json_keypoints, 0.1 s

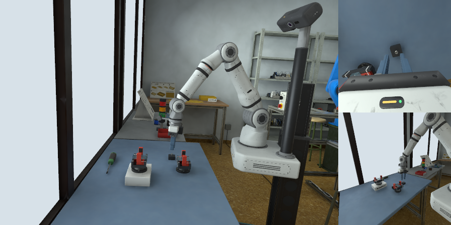R 493 195 72, 5 0 -100, 4 -100 0, 28. Base. Camera 295 1345 469, 19 -97 -18, -98 -20 6
{"arm": {"points": [487.1, 194.4, 191.7, 492.2, 218.8, 71.9, 494.0, 171.2, 71.8]}, "base": [0.0, 0.0, 0.000]}

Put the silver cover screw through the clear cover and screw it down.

{"arm": {"points": [493.9, 192.1, 174.6, 494.5, 216.0, 54.6, 494.6, 168.4, 54.6]}, "base": [0.2, 0.0, 0.000]}
